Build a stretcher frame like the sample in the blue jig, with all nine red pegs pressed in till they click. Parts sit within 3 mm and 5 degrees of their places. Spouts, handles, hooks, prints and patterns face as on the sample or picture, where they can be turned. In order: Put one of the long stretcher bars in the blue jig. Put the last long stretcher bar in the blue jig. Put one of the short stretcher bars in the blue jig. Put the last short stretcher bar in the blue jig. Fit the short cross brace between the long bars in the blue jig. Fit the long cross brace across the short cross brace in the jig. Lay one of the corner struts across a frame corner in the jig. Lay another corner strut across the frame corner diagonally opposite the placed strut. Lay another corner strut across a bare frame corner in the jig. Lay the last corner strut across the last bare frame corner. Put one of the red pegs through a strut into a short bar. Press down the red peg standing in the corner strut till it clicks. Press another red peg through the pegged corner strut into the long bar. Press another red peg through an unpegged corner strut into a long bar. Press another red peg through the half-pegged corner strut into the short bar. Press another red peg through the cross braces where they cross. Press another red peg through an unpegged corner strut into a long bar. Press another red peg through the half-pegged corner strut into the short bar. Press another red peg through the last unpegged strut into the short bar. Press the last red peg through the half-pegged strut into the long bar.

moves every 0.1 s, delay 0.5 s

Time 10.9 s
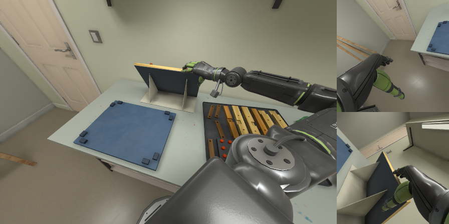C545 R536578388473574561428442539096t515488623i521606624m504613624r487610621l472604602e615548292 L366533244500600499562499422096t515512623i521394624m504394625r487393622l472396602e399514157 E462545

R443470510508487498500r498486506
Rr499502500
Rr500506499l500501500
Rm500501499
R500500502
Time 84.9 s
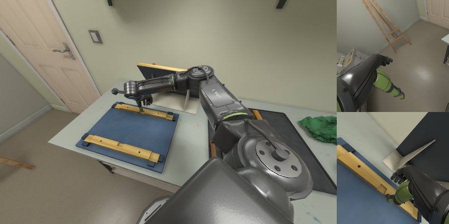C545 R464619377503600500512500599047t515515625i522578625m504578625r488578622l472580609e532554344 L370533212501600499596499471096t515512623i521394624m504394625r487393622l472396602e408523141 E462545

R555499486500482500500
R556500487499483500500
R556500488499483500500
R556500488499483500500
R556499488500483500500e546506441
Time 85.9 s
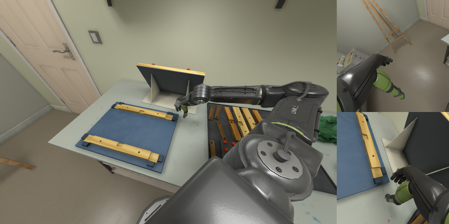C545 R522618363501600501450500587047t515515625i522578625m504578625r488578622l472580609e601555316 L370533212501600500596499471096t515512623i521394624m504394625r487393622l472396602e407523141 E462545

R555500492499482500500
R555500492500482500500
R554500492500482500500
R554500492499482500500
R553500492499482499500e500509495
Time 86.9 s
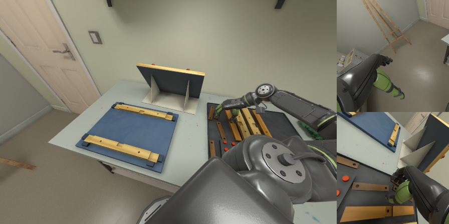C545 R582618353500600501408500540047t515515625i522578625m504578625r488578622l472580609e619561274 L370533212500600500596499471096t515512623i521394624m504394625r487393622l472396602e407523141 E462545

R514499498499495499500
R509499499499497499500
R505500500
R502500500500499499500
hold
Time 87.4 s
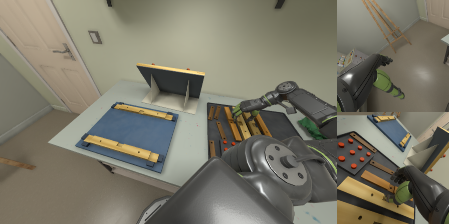C545 R602618350499600501401499517047t515515625i522578625m504578625r488578622l472580609e618564276 L370533212500600500596499471096t515512623i521394624m504394625r487393622l472396602e407523141 E462545

hold
hold
hold
hold
R497499501
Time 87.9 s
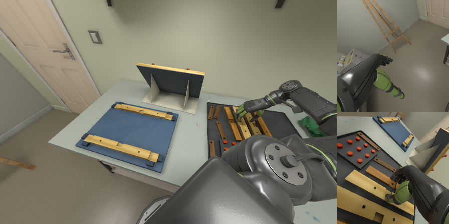C545 R606618350500600500401500513047t515515625i522578625m504578625r488578622l472580609e618563278 L370533212500600499596499471096t515512623i521394624m504394625r487393622l472396602e407523141 E462545

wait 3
B498499500
B490494500
B478485501
B466477502
L508496498 B457471502
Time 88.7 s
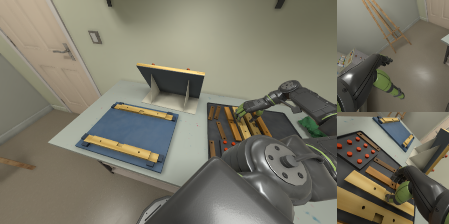C545 R606618350500600500401500513047t515515625i522578625m504578625r488578622l472580609e618563278 L370533212500600499596499471096t515512623i521394624m504394625r487393622l472396602e407523141 E462545

B451468502
R501500500 B451468503
B455470503
B463475502
B473482501
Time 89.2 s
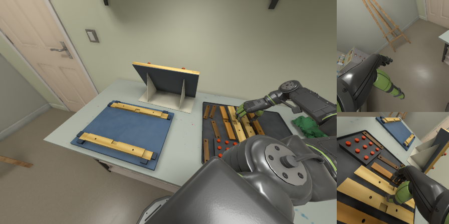C545 R607618349501600500401501513047t515515625i522578625m504578625r488578622l472580609e617563278 L370533212501600499596499471096t515512623i521394624m504394625r487393622l472396602e406523141 E462545

B486491500
hold
hold
hold
hold
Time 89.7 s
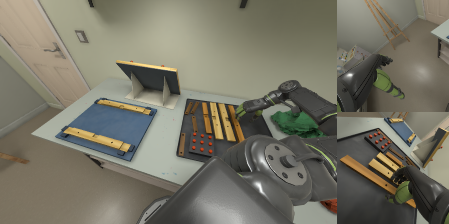C545 R605618350500600500401500513047t515515625i522578625m504578625r488578622l472580609e614563280 L369532212500600500596500471096t515512623i521394624m504394625r487393622l472396602e403523142 E462545

hold
hold
hold
hold
hold
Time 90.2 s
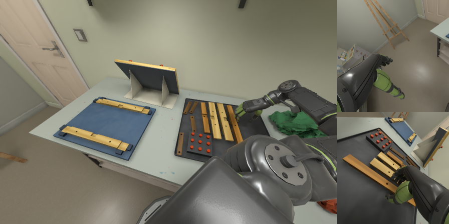C545 R606618350501600500401501513047t515515625i522578625m504578625r488578622l472580609e619563278 L369533212501600499596499471096t515512623i521394624m504394625r487393622l472396602e408523141 E462545

hold
hold
hold
hold
hold
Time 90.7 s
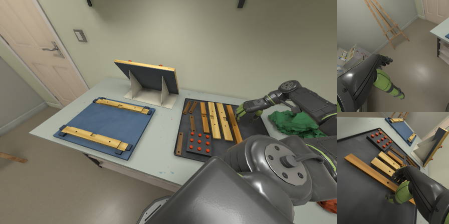C545 R606618350500600500401500513047t515515625i522578625m504578625r488578622l472580609e618563278 L369533212500600499596499471096t515512623i521394624m504394625r487393622l472396602e407523141 E462545

R499503500
R499507500
R499514499
R499519499
R500520499
R500516500
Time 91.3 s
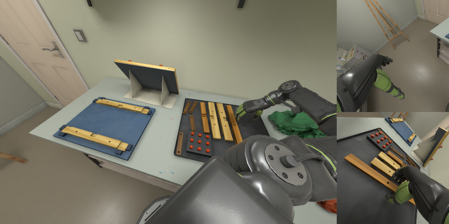C545 R606618350500600500401500513047t515515625i522578625m504578625r488578622l472580609e618563278 L370533212500600499596499471096t515512623i521394624m504394625r487393622l472396602e407523141 E462545

R499511500
R499507500
R503505499
R507505499i499501501m500502501
R512505498i499501501
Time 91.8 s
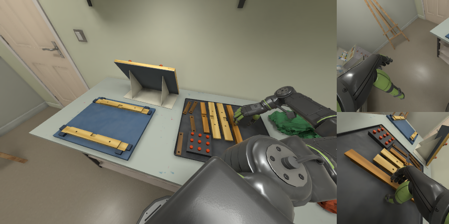C545 R606626349500600500401500513047t515515625i522578625m504578625r488578622l472580609e617565279 L370533212500600499596499471096t515512623i521394624m504394625r487393622l472396602e407523141 E462545

R515505497
R515505498i500497500
R512504498i500495500
R507499499m500498500
R502493500i500494500
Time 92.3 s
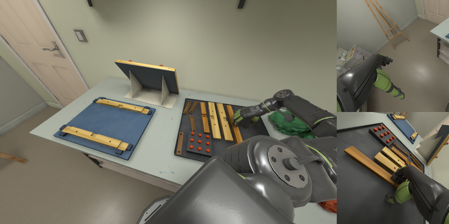C545 R607628350499600501401499513048t515515625i521579625m504579625r488578622l472580609e618566280 L370533212501600500596499471096t515512623i521394624m504394625r487393622l472396602e407523141 E462545

R490489504i500495500
R477487509i500500499
R463491514i500502500
R454495517
R454497517
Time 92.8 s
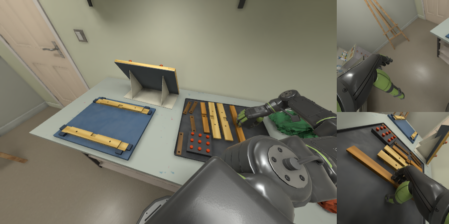C545 R612628348499600501401499513049t515515625i521579626m504579625r488578622l472580609e617566280 L370533212501600500596499471096t515512623i521394624m504394625r487393622l472396602e407523141 E462545

R460497514
R472498510
R482499506
R491499503
hold
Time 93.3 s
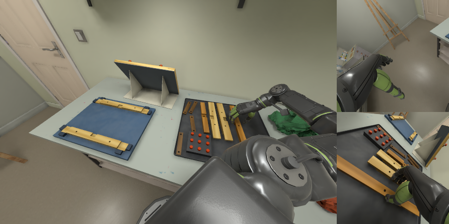C545 R598624354500600500401500513047t515515625i521578626m504578625r488578622l472580609e617564282 L369533212500600499596499471096t515512623i521394624m504394625r487393622l472396602e407523141 E462545

hold
hold
hold
hold
R499504501
